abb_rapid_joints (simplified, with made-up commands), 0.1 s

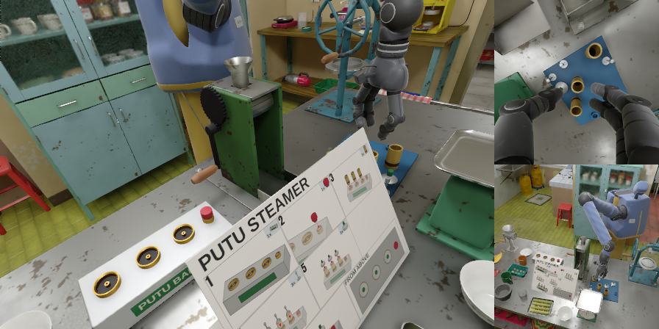R joints -27 129 2 106 -53 25 9, 639 -640 175, -2 -1 -100, -43 90 0, 47, tips 0 -36 177, 15 34 178, -15 34 178. Torso joints 645. Base. Camera 470 -1295 529, -23 77 -59, 97 20 -11
MoveAbsJ [-26.5,129.1,2.0,105.9,-53.1,25.2,9.2], v10, fine, tool0;
g_MoveTo 47.5;
Set_thumb [0.0,-35.7,176.6];
Set_index [15.2,34.2,177.9];
Set_middle [-15.2,34.3,178.1];
Set_torso [645.4];
Set_base [0.0,0.0,0.0];

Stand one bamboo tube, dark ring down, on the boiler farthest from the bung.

MoveAbsJ [-31.1,128.2,3.5,105.7,-50.0,22.0,10.6], v300, fine, tool0;
g_MoveTo 47.4;
Set_thumb [0.0,-35.6,176.8];
Set_index [15.2,34.3,177.8];
Set_middle [-15.2,34.7,178.1];
Set_base [0.1,0.1,0.0];
